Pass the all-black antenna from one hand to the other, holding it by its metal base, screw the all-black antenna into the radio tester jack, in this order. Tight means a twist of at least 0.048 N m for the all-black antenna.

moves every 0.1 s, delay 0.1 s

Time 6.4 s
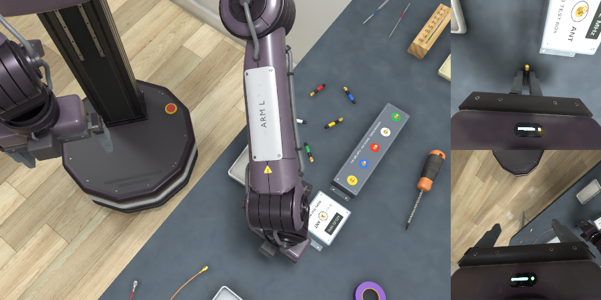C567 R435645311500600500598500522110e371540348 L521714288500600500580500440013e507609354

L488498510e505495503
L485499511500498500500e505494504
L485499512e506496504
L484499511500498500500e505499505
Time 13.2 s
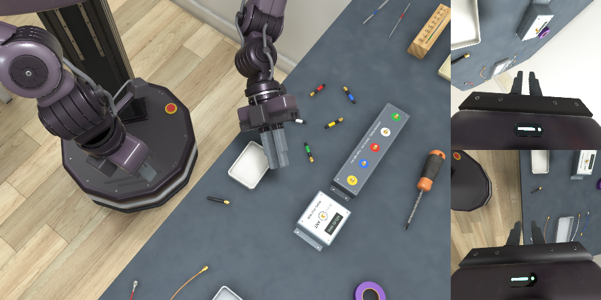C567 R461665311526596495580475445022e377562329 L523681319521537409579438494013e533603431

R530523500507526488500
R530523501508526487500
R530523501509526487500
R530523501510525487500
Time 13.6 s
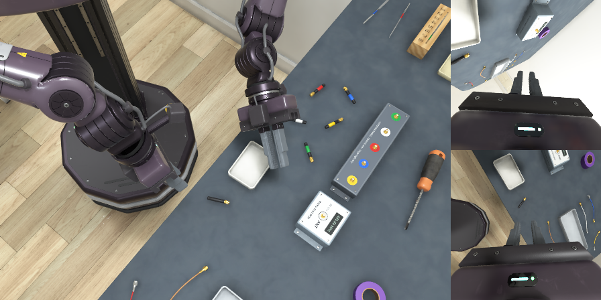C567 R477677311542590491541472413022e381577323 L523681319521537409579438494013e533603431

R530523500511524487500
R530523500512524487500
R529525501512523486500e508551501 Le500502498
R525532500511521488500e507553505
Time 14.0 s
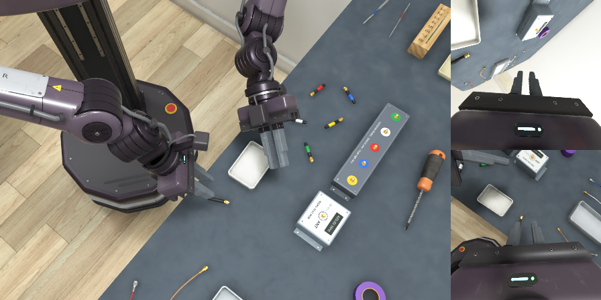C567 R491688311554583488500485401022e386595321 L523681319521537409579438494013e533603431

R520538500509517490500e511552511
R511535501504509494500e506543511
R502528501
R499514500
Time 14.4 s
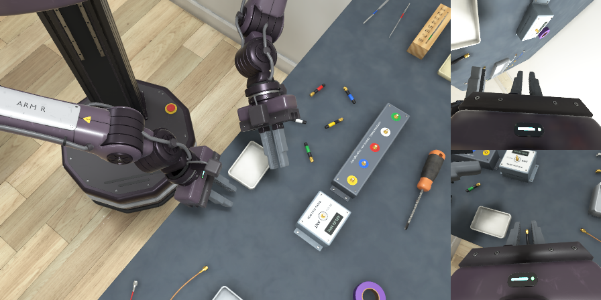C567 R500704310561577484475500403022e389616324 L523681319521537409579439494013e533603432

R499503500
hold
hold
hold
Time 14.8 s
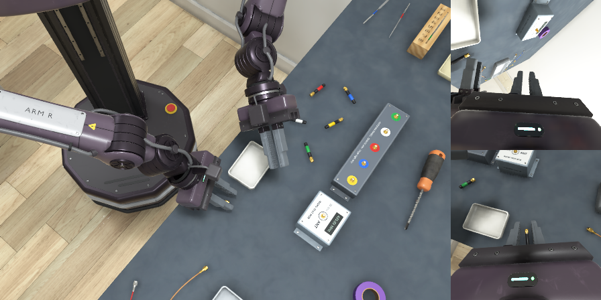C567 R500708310562577484475500403022e389619325 L523681319521537409579438494013e532603432

hold
R498498501
R497498501
hold
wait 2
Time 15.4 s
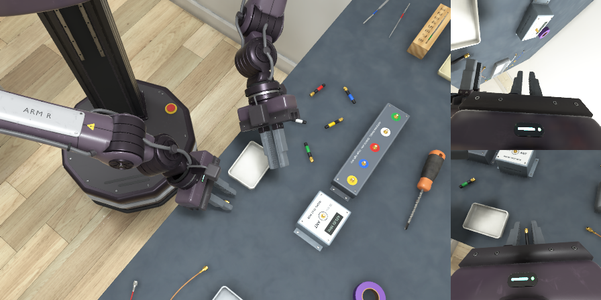C567 R499707310562577484475500403022e389619325 L523681319521537409579438494013e532603432

R499501502
R500504502500501499500
R500508501
R500509500e503512506
R499508501e502513506
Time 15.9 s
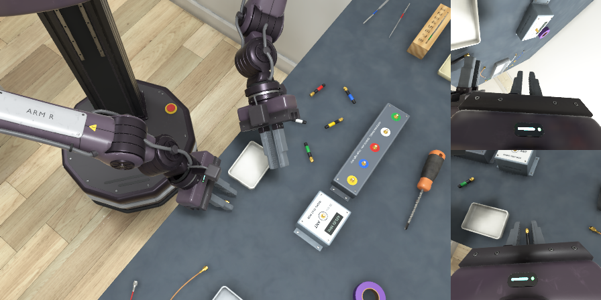C567 R500709311562576483474500403022e389621326 L523681319521537409579438494013e532603432

R499505501e501510505
R498502500
hold
R499499501
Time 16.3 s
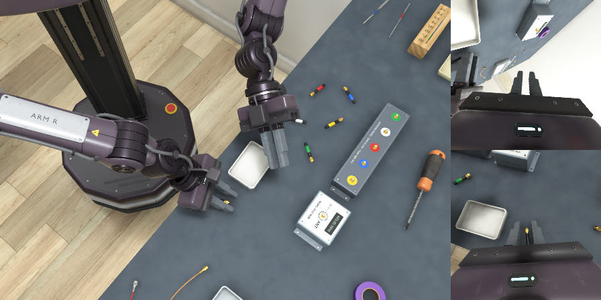C567 R500712310562576483474500403022e389625327 L523681319521537409579438494013e533603431

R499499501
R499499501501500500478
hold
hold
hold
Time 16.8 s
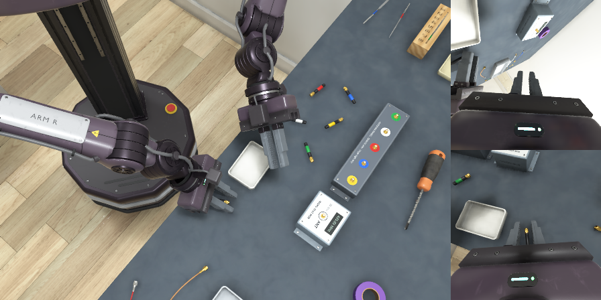C567 R500712310562577484474501403022e389625327 L523681319521537409579438494013e533603431

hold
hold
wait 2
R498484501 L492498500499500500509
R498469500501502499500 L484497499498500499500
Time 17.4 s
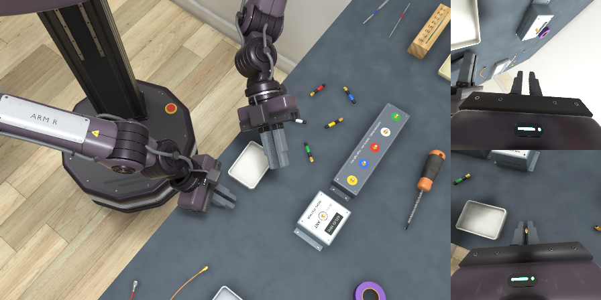C567 R500713310562577484474501403007e389625327 L523681319521537409579438494013e533603431

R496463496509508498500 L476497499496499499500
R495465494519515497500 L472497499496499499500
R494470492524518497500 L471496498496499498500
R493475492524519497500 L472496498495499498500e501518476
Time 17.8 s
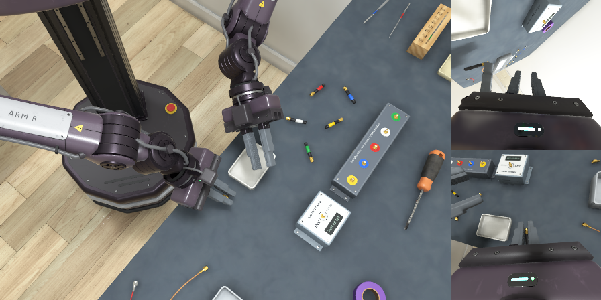C567 R499698309563577487462515409008e384619323 L514680319522532408578438497022e534606424

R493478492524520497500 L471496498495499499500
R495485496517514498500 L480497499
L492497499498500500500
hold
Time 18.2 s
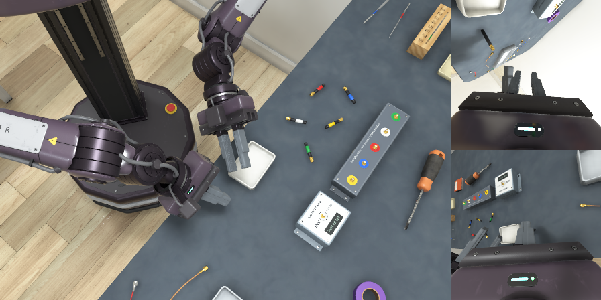C567 R497689305563577496442544432000e380620321 L503679317524527407577436501022e534613415

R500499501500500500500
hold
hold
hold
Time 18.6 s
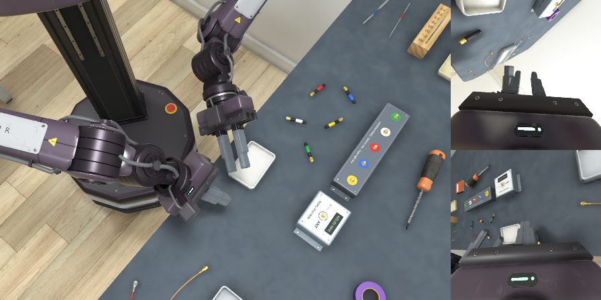C567 R497689305563577496441545433000e380620321 L503679317524526406577436502022e534614415

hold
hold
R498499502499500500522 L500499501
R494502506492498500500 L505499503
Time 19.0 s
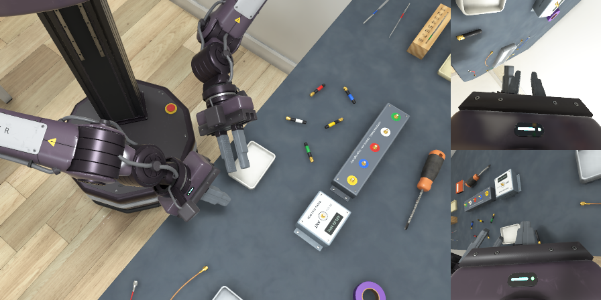C567 R497689305563577496441545433000e380620321 L503679317524526406577436502022e534614415

R489505511484496500500 L511499504
R485508516477494500500 L517499505
R483511519473493500500 L522499506
R483520519473493500500 L524499507
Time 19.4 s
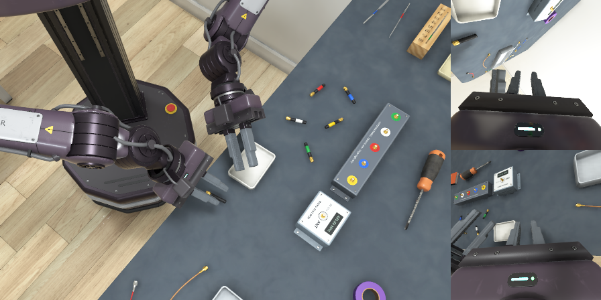C567 R493691309564575483446528421022e375620319 L508679318524526406577436502022e534611419

R485529516477494500500 L523499507
R491532510486496500500 L518499505
R497527504 L513499503
R499515500
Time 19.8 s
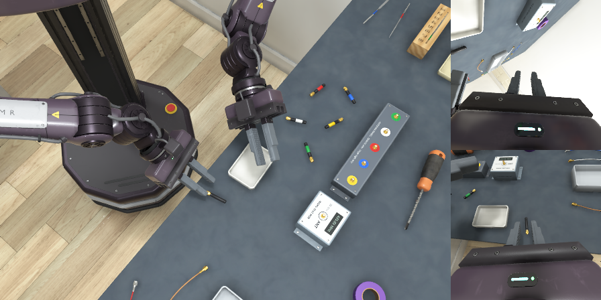C567 R488703316566567465453500412022e374623319 L518679321524526406577436502022e534606426

L501499501
hold
hold
R499502501
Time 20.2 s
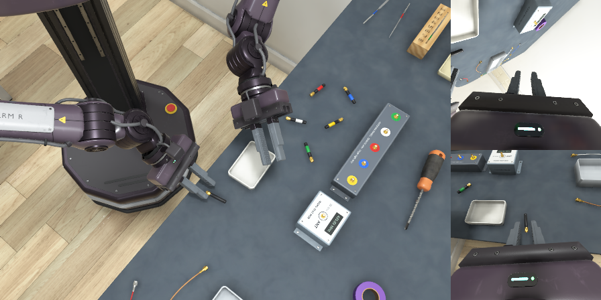C567 R487707316566567465453500412022e375625320 L520679321524526406577436502022e534606427

R499505501
R499508501
R499509501
R498507501
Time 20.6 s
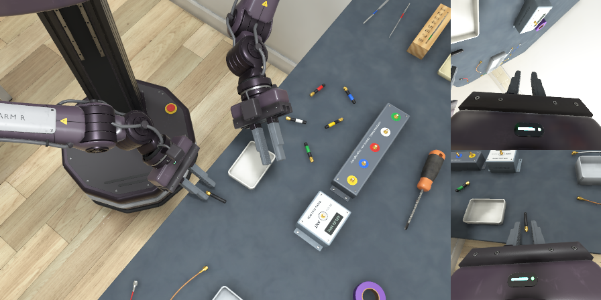C567 R488709316566567465453500412022e375626321 L520679321524526406577436502022e534606427

R498505501
hold
hold
R499499500
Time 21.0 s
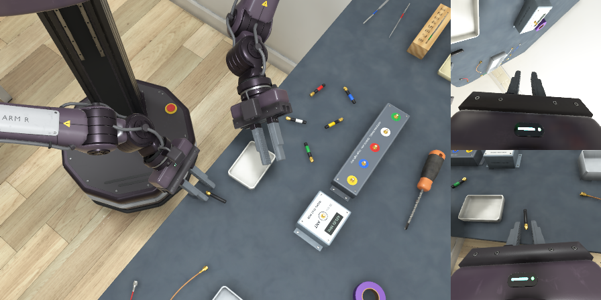C567 R487712316566567465453500412022e376627321 L520679321524526406577436502022e534606427

hold
R499499501500500500478
R499499501
hold
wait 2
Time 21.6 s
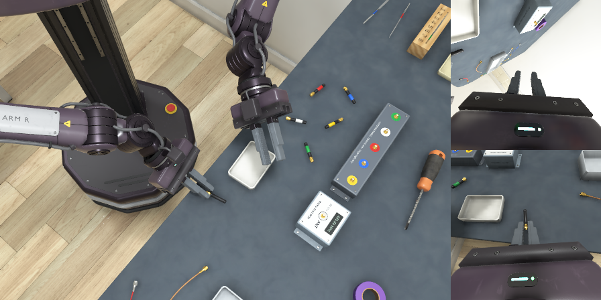C567 R487712316566567465453500412008e376627321 L520679321524526406577436502022e534606427

hold
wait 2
R502494498
R505490495
R508489491
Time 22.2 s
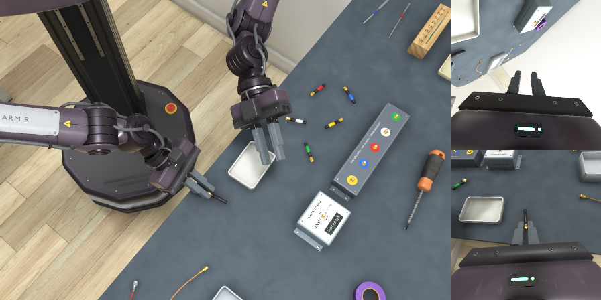C567 R488711315566567465453500412007e376627321 L520679321524526406577436502022e534606427

R511491487
R513492485
R513493485
R510495487
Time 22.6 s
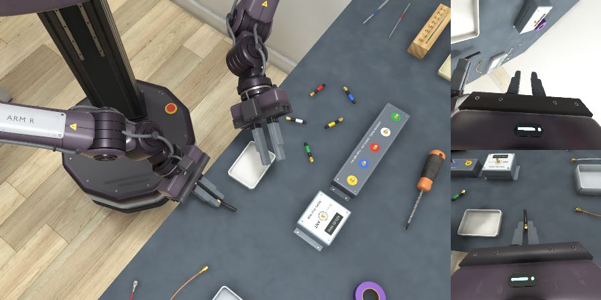C567 R494707309566567465453500412007e379625322 L520679321524526406577436502022e534606427

R507496491
R502497496
hold
hold
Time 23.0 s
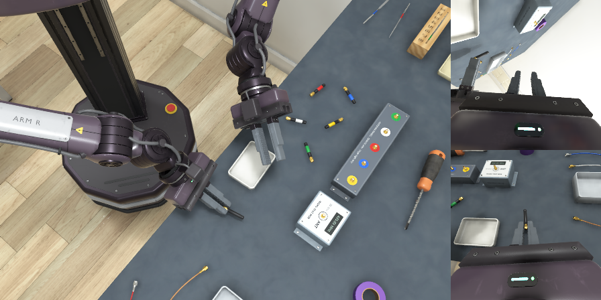C567 R497706306566567465453500412007e382625323 L520679321524526406577436502022e534606427

R499499501
R499497501 L498499500500501500500
R499486501 L495499496501507503500
R499473500500498499500 L492498492502514507500
R499465498499490493500 L489497489504520510500
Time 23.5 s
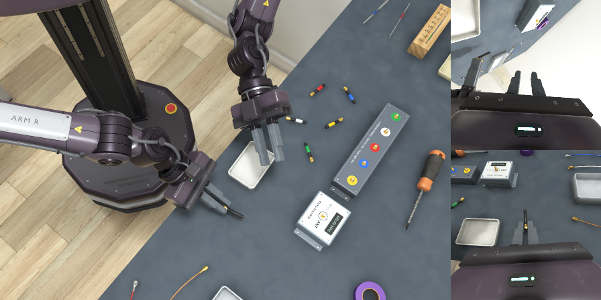C567 R497705306566567465453500412007e381624323 L520679321521526406578437500022e533605428

R498465496497482486500 L486497488505524512500
R497469494497478482500 L485497487506526513500
R496473495497477481500 L485497487506527513500
R496476496497477481500 L486496488505527513500
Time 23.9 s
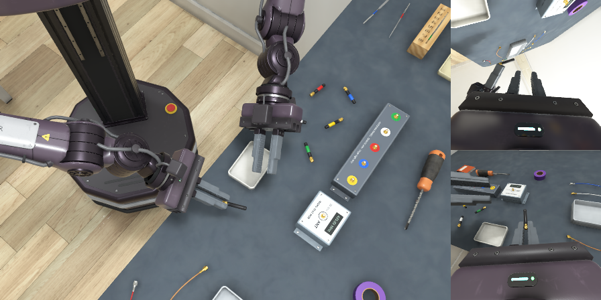C567 R496689304582553480474504403007e371618317 L514678315481533407582453467022e532601432

R496478496497477481500 L487496490505527513500
R495477496497476481500 L486495490505526513500
R493478497497476481500 L484494489505526513500
R492478497496477481500 L479492487505526513500
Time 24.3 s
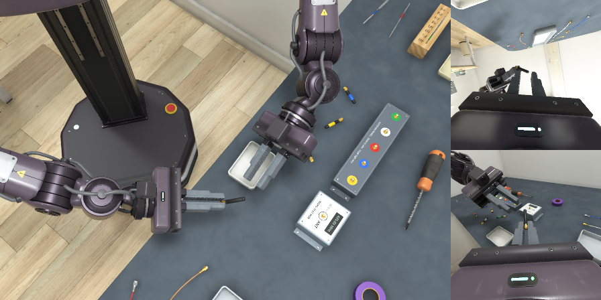C567 R495679302596527511511501401007e365621316 L509677309440531426569472433022e534605422

R492479497497478482500 L475490486505524512500
R493482498498482486500 L474491488503515507500e497508462
R493488501498487490500 L477492490
R495492503499493494500 L485494496
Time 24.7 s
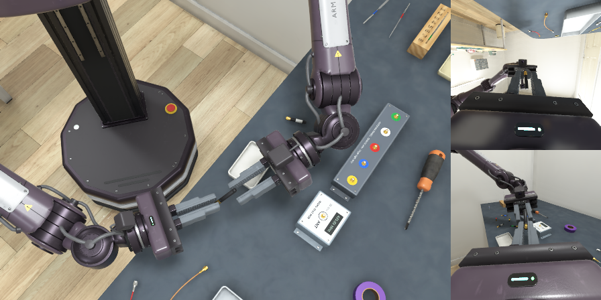C567 R493671299591504540541490409007e374631322 L499674303415523452546488412022e534611405

hold
hold
hold
hold
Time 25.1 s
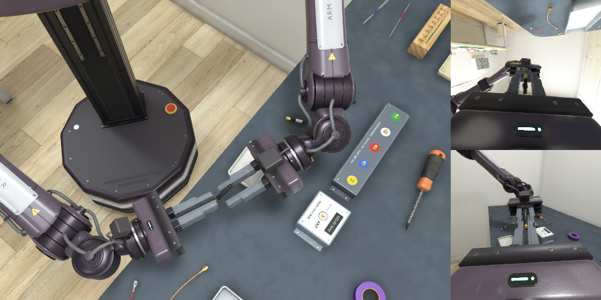C567 R492669300589500546546487412007e378634325 L496673302415523452546487412022e534610404

hold
hold
R497498503
hold
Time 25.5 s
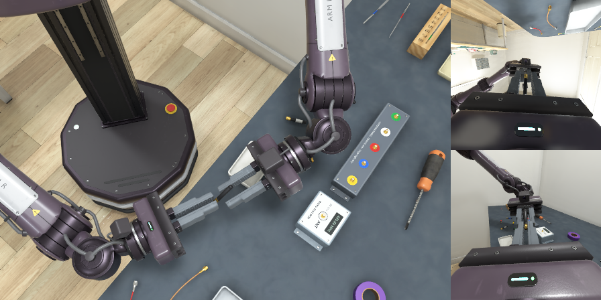C567 R492669300589500546546488412007e378634325 L496673301415523452546487412022e534610404

hold
hold
L497499500
L495498499
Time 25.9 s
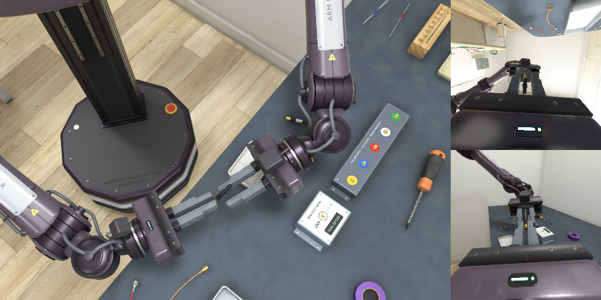C567 R491669300589500546546488412007e377633325 L496673301415523452546487412022e534610404

L493497499
L492497498
L493498498
L495498499
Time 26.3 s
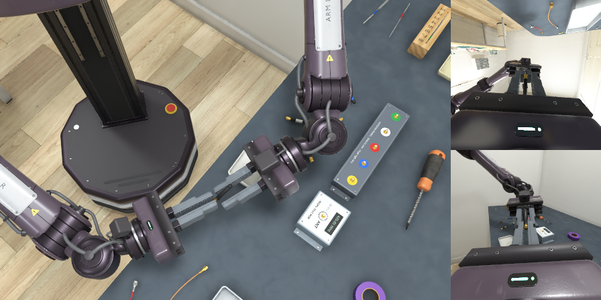C567 R492669300589500546546488412007e377633325 L494672301415523452546487412022e534610403

hold
hold
hold
L498499501500501500478
hold
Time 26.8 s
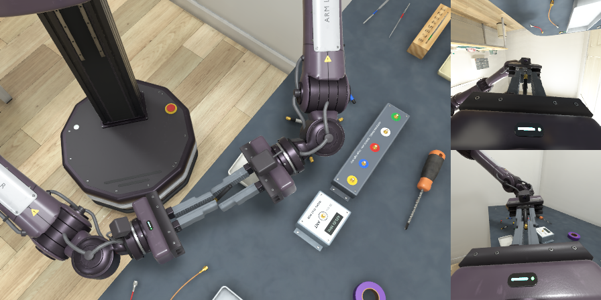C567 R492669300589500546546488412007e377633325 L492672300415523452546487412022e534610403

hold
L499499501
hold
hold
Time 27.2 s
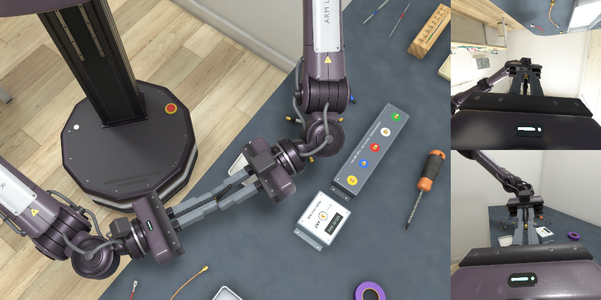C567 R491669300589500546546488412007e377633325 L492672300415523453545487412009e534610403

hold
hold
hold
hold
R498498501500500500517
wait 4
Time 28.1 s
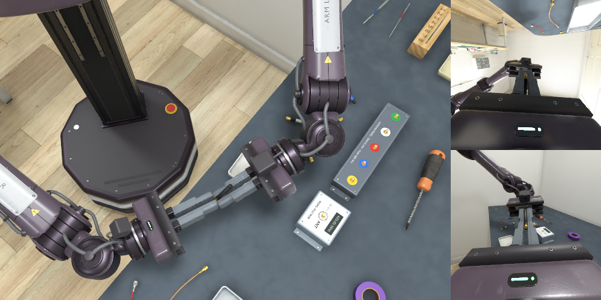C567 R492669300589500546546488412012e377633325 L492672300415523453545487412007e534610403

hold
hold
hold
R497499501 L511498506502498499500
R495499500 L523499510506495499500
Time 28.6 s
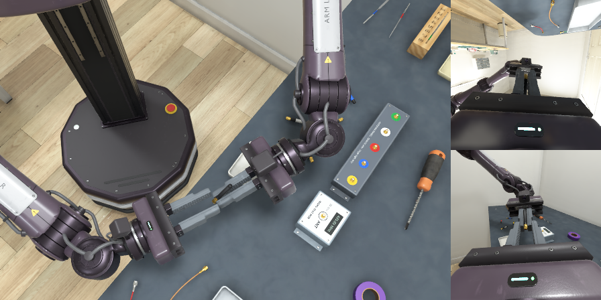C567 R491669300589500546546488412024e377633325 L493672300415524453545488412007e534610403

R493498500 L526502508513490498500
R492498500 L523506503520484496500
R491498498 L521508500524482495500
R491498498 L519509499524481495500
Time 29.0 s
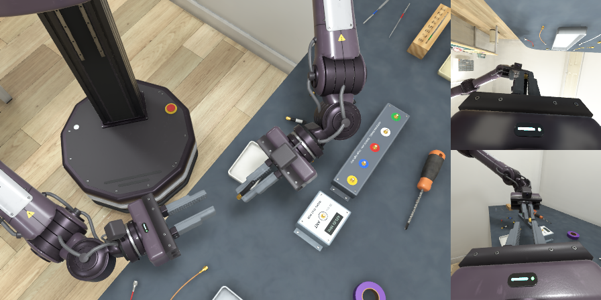C567 R489669299589500546546488412024e376633324 L504674303426539445561506421007e535607410

R492499498 L519509498523480496500
R492499498 L520509499522480496500
R492498498 L520509500520478496500
R492497499 L519508499519477496500
